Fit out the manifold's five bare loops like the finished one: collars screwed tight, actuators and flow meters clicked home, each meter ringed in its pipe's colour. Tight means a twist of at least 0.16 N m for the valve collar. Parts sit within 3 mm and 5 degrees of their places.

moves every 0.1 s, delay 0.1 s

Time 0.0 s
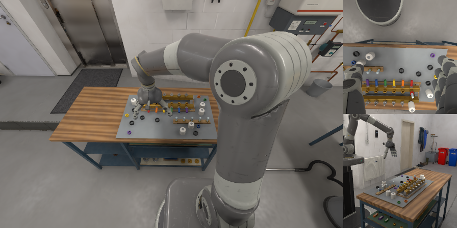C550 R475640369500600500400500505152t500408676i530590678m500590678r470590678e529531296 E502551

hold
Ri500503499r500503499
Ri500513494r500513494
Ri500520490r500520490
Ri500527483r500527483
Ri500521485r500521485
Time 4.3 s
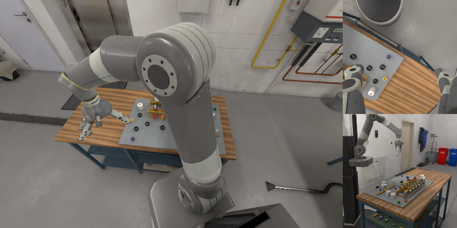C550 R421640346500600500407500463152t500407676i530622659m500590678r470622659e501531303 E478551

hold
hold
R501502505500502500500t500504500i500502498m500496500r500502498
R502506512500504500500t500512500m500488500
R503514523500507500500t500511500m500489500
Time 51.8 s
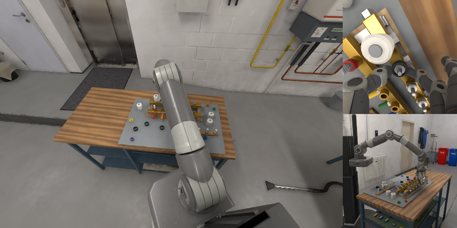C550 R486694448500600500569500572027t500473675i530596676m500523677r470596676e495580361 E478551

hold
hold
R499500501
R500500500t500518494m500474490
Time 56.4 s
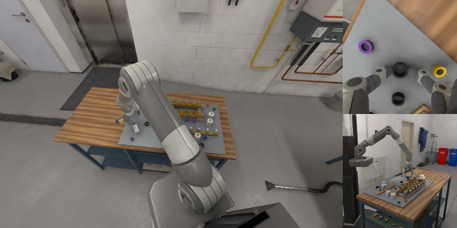C550 R432709390501600499452502588031t500472675i530623659m500526677r470623658e475567341 E478551

R500487500i500492506m500474490r500492506
R500485500t500519493i500492506m500473489r500492506
R500486500i500492506r500492505
R500491500t500518494i500492505r500492505
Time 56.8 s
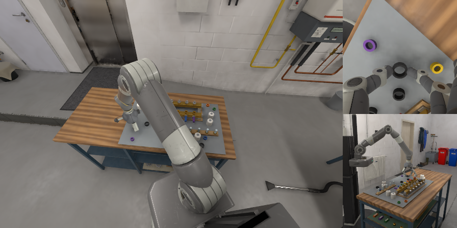C550 R432704390501600499452502588029t500473675i530613666m500525677r470613667e476563339 E478551

Ri500492505r500492505
Ri500492505r500492505
R500500500i500492504r500492505
R500498500
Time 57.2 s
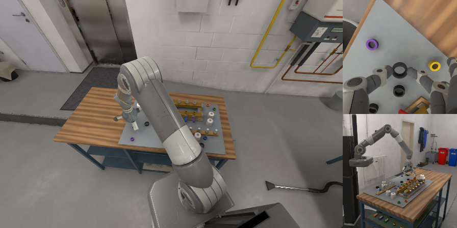C550 R432703390501600498452502588029t500473675i530604672m500525677r470602673e477563338 E478551

R501488500
R503476502i500495502r500499500
R514464511500498500500
R526459522500496500500
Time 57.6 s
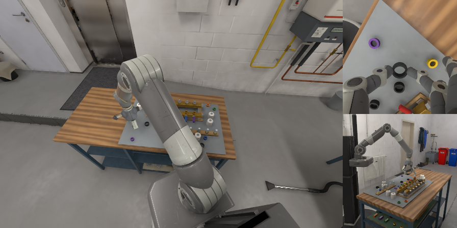C550 R434695391501600499452502588029t500473675i530597675m500525677r470598675e481558336 E478551

R537465532499494500500r500498501
R544475537499493500500
R546483539499493500500
R548486540500493500500
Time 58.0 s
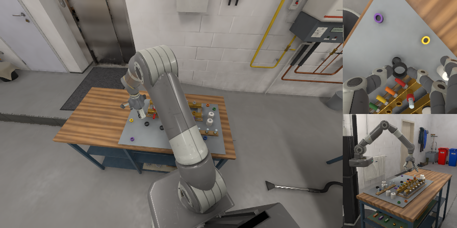C550 R450681405500600498444502583029t500473675i530595676m500525677r470597676e493554339 E478551

R548489540500493500500
R548490540500493500500
R549492541500493500500
R549494541500493500500
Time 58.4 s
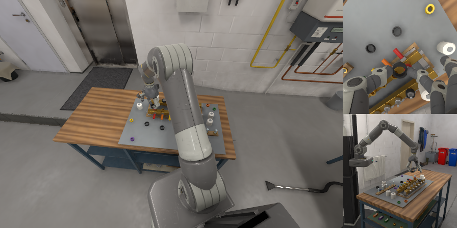C550 R472676423500600498435501576029t500473675i530595676m500525677r470596676e504557346 E478551

R548497541500492500500
R547502540500492500500
R542516536500494500500
R535529529501495500500
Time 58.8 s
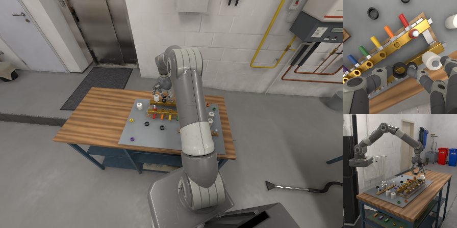C550 R493676441500600497426502568029t500473675i530595676m500525677r470596676e513567357 E478551

R520533517
R506527505
R499515499501500499500
R499505499
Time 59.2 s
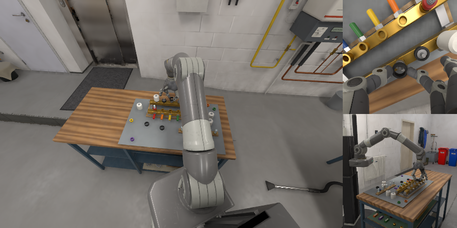C550 R500689447500600497424502565029t500473675i530595676m500525677r470596676e515574362 E478551

hold
R500500500
hold
R499502500
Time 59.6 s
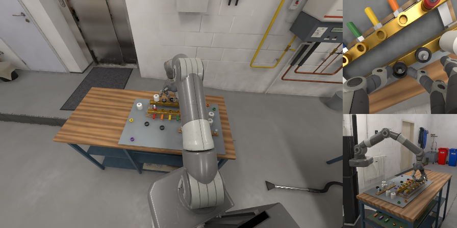C550 R500689447501600498424502565029t500473675i530595676m500525677r470596676e515574362 E478551

R499504500500500501500
R499505500
R500504500
R500504500
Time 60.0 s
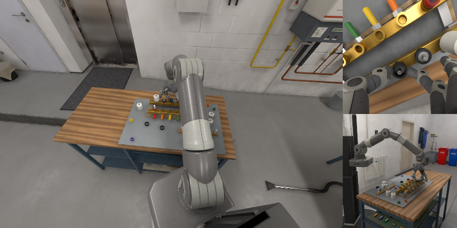C550 R500691447500600498424501565029t500473675i530595676m500525677r470596676e515575362 E478551

R500505500
hold
hold
hold
R500501501500517500500t500516495m500477491r500499500
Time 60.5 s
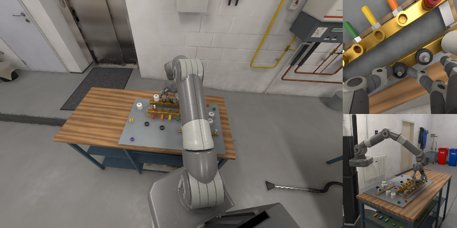C550 R500692447500600498424501565029t500473675i530595676m500525677r470596676e515576363 E478551

R500501501500535500500t500514496m500480493
R500501501500545500500t500512497m500482494r500499500
R501501501500551500500t500511497m500484495
R501501500500554500500t500511497m500485495
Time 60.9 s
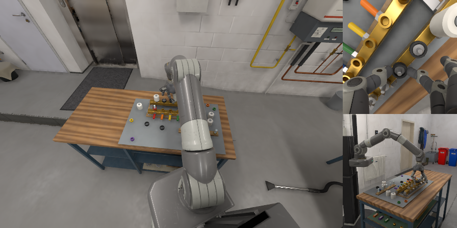C550 R500692447499600499468501595029t500472675i530595676m500525677r470595676e510575362 E478551

R501501500500555500500t500510497m500486496
R501502500500556499500
R500502500500556499500m500487496
R500501500500555499500t500504499m500493498
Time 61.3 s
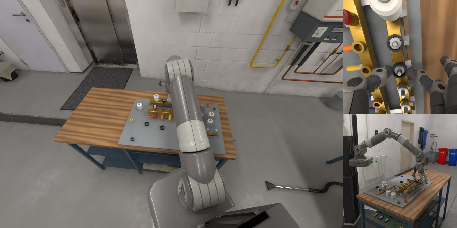C550 R500692447499600500549501587030t500472675i530595676m500525677r470595676e503576361 E478551

R501501500500555499500t500499500m500499500
Rt500498500m500501500
R500501500500486500500t500497500m500503500
R500501500500455500500t500497500m500503500
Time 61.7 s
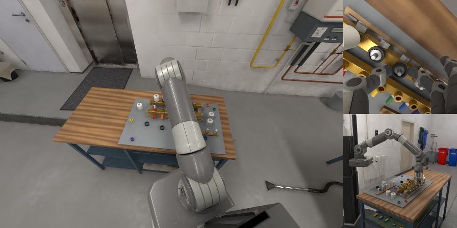C550 R501692447500600500587500549033t500470675i530595676m500527678r470595676e500577360 E478551

R500500500500446500500
R500500500500446500500i500507497m500502500r500507497
R500500500500446500500t500499500i500518490m500502500r500517491
R500500500500446500500t500501500i500528482m500500501r500528481
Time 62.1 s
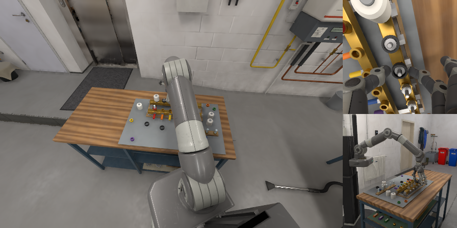C550 R501693447500600500525500597038t500468676i530599674m500530678r470599675e507575361 E478551

R499501500500446500500t500501500i500522484
R500501500500446500500t500504500m500496500
R500500499500446500500m500495500r500505496
R500500500500468500500t500501501
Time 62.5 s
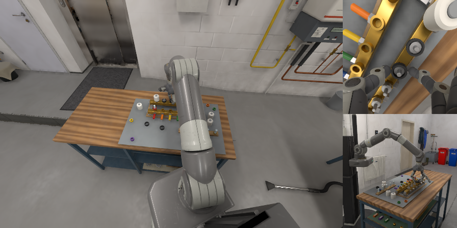C550 R500693447500600500444500583035t500469676i530620661m500528678r470623658e514575362 E478551

R500500500500507500500t500501500i500504496m500496499r500499501
R500501500500536500500t500505498i500502499m500492497r500495504
R500500500500550500500t500509497i500498502m500487495r500493506
R500500500500555501500i500494505r500492506
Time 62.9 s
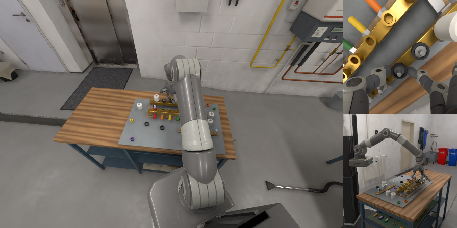C550 R500693447500600500460500592031t500470676i530620661m500525678r470622659e511575362 E478551

R500499500500555501500t500510498i500492506m500486496r500492506
R500499499500555500500i500492506m500487496r500492506
R500499499500555500500i500494504r500492505
R500499500500555500500t500506498i500497502m500491497r500496502
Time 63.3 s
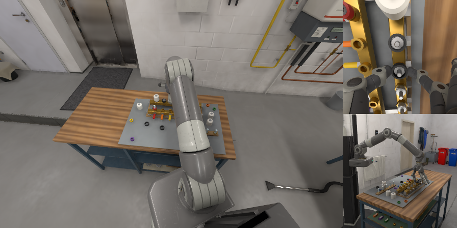C550 R500693447500600500543500590030t500472676i530611668m500525678r470612667e503576360 E478551

R500500500499554500500t500501499i500502498m500498499r500503498
R500499500500544500500t500498500i500505497m500501500r500506496
R500499500500504500500t500497500m500502500
R500500500500463500500t500496500m500503500
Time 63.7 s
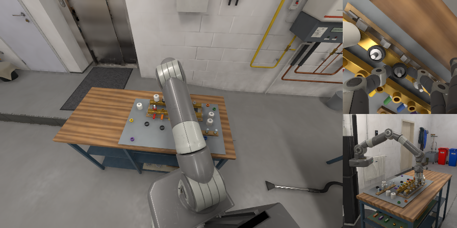C550 R501693447500600500590500544034t500470676i530613667m500527678r470613666e499577360 E478551

R501500500500447500500t500497500
R500500500500445500500i500503497m500503500r500504498
R499500500501445500500i500507494r500507495
R500500500501446500500t500501500i500511491m500499500r500509493
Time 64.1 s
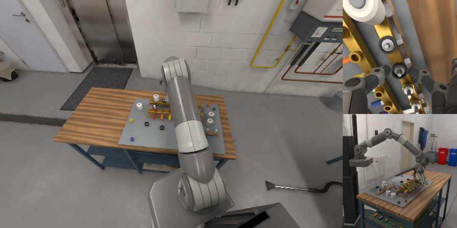C550 R500693447500600500532500595040t500467676i530615665m500530678r470617663e506575361 E478551

R501499500500446500500t500504499i500506495m500494499r500504497
R500500500500446500500t500504500i500504496m500496500r500504497
R500500500500447500500t500505500i500502498m500496500
R500500499500456500500t500499500m500501500
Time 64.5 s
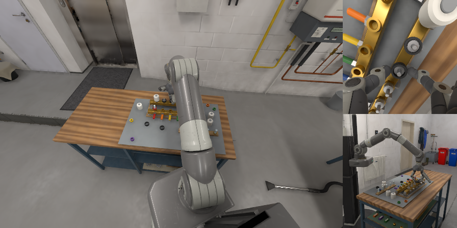C550 R500693447499600500451499587034t500469676i530623658m500526678r470624658e513575362 E478551

R500500500500490500500t500503499i500499501m500495499r500499500
R500500500500526500500t500506498i500493506m500490497r500496503
R499500500499546500500t500508498i500493506m500486496r500493506
R500500500499553500500t500508498i500492506m500488496r500493505
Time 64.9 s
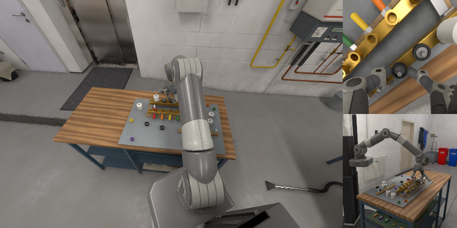C550 R500693447499600500452500588030t500471675i530621660m500524677r470617663e512575362 E478551

R500500500500555500500t500509498i500492506m500487496r500494504
R500500499500555500500i500492506r500495503
R500500499500555500500i500492505r500492505
R500500500500555500500t500507498i500494504m500489497
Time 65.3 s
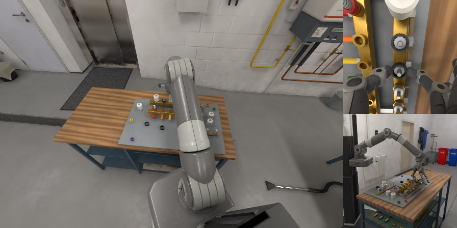C550 R501693447499600500534500594029t500472675i530611667m500524677r470610669e504576361 E478551

R500500500500555500500t500503499i500501500m500495499r500499501
R500500500500553500500t500499500i500505497m500501500r500505497
R500500500500521500500t500498500m500502500
R499500500500477500500t500497500m500503500
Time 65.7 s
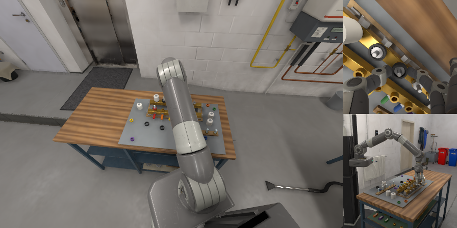C550 R501693447499600500590500543032t500471675i530611668m500526678r470609670e499577360 E478551

R500500500500452500500t500496500m500502500
R500500500500445500500t500498500
R500500500500445500500i500501499m500502500r500501499
R500499500500446500500t500501500i500506495m500501500r500507494
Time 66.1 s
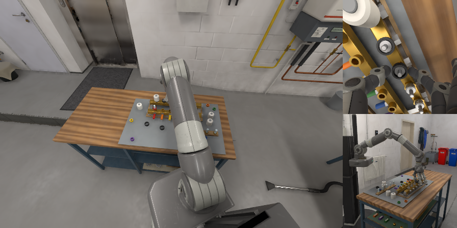C550 R500693447499600500540500592037t500468676i530613667m500528678r470611668e506576361 E478551

R500499500500446500500i500509493r500510492
R500500500501446500500i500511492m500499500r500513490
R500500500500446500500t500504500m500496500
R500500500500447500500
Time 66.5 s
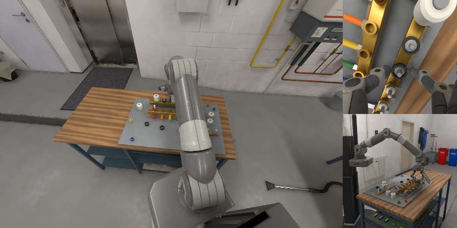C550 R500693447500600500459500591037t500468676i530624658m500529678r470623659e513575362 E478551

R500500500500475500500t500504500m500497500
R500500500500515500500t500501499m500497499r500499501
R500500500500541500500t500505498i500497502m500491497r500496503
R500500500500551500500t500508497i500493506m500486495r500492507
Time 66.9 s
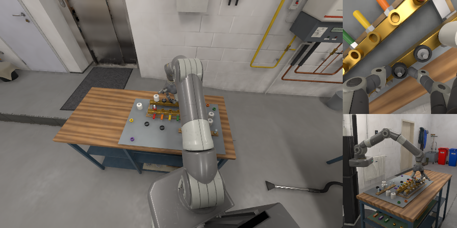C550 R500693447500600500446500584032t500470675i530624658m500526678r470624657e512575362 E478551

R500500500500554500500i500491507m500488496r500493506
R500500500500555500500t500509498i500493505m500488496r500492506
R500500500500555500500i500495504r500491506
R500500500500555500500i500498501r500492505
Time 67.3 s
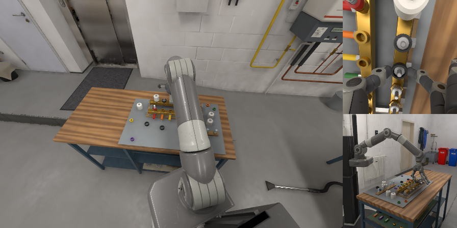C550 R500693447500600500526500596029t500472675i530609670m500524677r470614666e505576361 E478551

R500499500500555500500t500504499i500501499m500493498r500499501
R500499499500555500500t500500499i500502499m500499500r500504498
R500500500500537500500t500498500i500499501m500501500r500505497
R500500500500494500500t500497500m500502500r500503498
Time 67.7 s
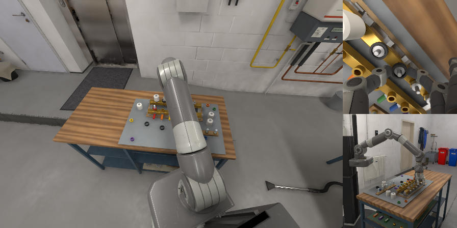C550 R501693447500600500588500547031t500471675i530610669m500526677r470613666e498577360 E478551

R501500500500459500500t500497500i500501500m500502500
R501500500500446500500t500498500
R500500500500445500500
R499499500500445500500i500507495m500502500r500504497
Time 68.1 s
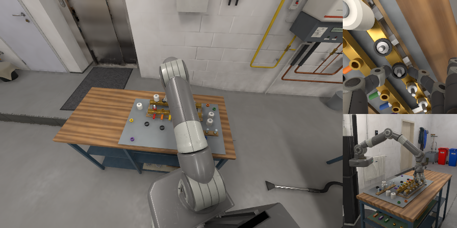C550 R501693447500600500548500588036t500468675i530609670m500528678r470615665e505576361 E478551

R499499500500446500500t500500501i500516487r500509492
R500500500500446500500r500509492
R500500500500446500500t500504501i500509492m500496501
R500500500500446500500t500505500
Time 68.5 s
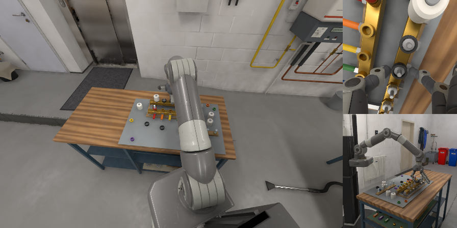C550 R500693447500600500466500594038t500468676i530621660m500529678r470620661e512575362 E478551

R500500499500455500500m500496500
R500500500500477500500t500502499i500502498m500498499r500503497
R500500501500494500500t500505498i500500499m500493497r500499500
Rt500509497i500496503m500487495r500496504
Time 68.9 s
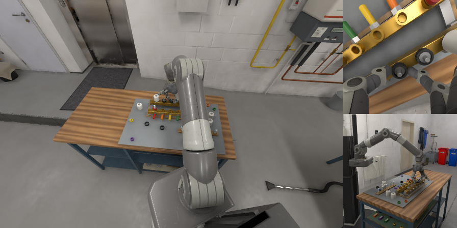C550 R500693447500600500423500564032t500470676i530620661m500526678r470621661e515575362 E478551

Ri500494505r500494505
R500500500500507500500t500511497i500495504m500487496r500494504
R500499500500523500500i500496503r500494505
R500499500500538500500i500496502r500494504
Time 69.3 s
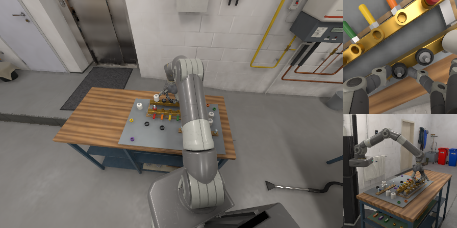C550 R500693447500600500430500571030t500472676i530612667m500525677r470612667e514575362 E478551

R500500500500548500500i500497502r500493504
R500499500500553500500i500498501r500494504
R501499500500555500500i500495503r500494503
R501500500500555500500
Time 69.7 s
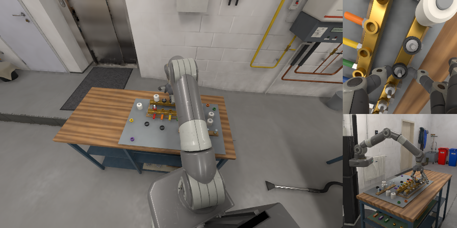C550 R500693447500600500497500600030t500472676i530608670m500525677r470605672e507575361 E478551

R500500500500554500500
R500499500500554500500t500507498i500498501m500490497r500498501
R500499500500555500500t500502499i500501500m500497499r500500501
R501499500500550500500t500499500i500502499m500501500r500501500
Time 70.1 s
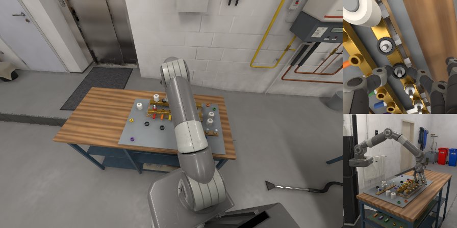C550 R501693447500600500573500568030t500472676i530604673m500525677r470601673e500577360 E478551

R500500500500512500500t500498500m500502500
R500500499500469500500t500497500m500503500
R501500500500449500500t500496500i500501499m500503500
R500500500500445500500i500501499
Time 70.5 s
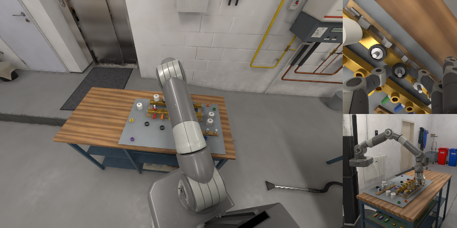C550 R501693447500600500572500570036t500469676i530602674m500528678r470602673e502576360 E478551

R499500500500445500500i500511492m500502500r500509494
R500499500500446500500t500501500i500525481m500500501r500522484
R500499500500446500500t500504499i500524483m500495499r500518487
R500500500500446500500t500502500i500518486m500498500r500513490
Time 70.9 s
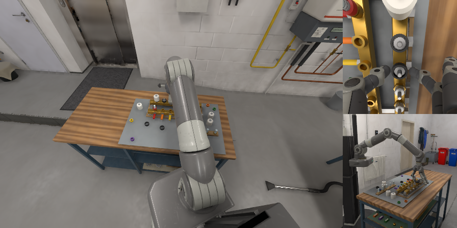C550 R500693447500600500496500600039t500467676i530612668m500530678r470617664e509575361 E478551

R500501500500446500500t500504500m500496500
R500500500500450500500t500504501
R500500500500483500500t500500501m500499500
R500500500500521500500t500503499i500499501m500495498r500500499
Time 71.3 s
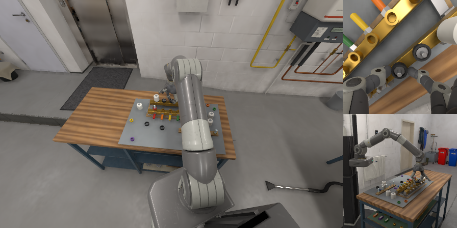C550 R500693447500600500429500571033t500470676i530624657m500526678r470623658e514575362 E478551

R499500500500544500500t500506497i500495504m500489496r500496503
R500500500500553501500t500509497i500491507m500487496r500493506
R500500500500555501500r500493505
R500499499500555500500t500509498i500492506m500487497r500495504
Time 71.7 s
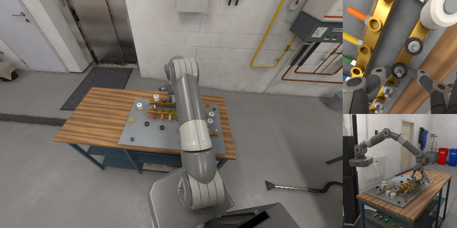C550 R501693447499600500489500599030t500471675i530618663m500524677r470615665e508575361 E478551

R500499499499555500500i500492505r500495503e487501498
R500500500499555500500i500493505m500488497r500494504
R500500500500555500500t500504499i500499500m500494498r500498501
R500500499500554500500t500499500i500505496m500500499r500503498
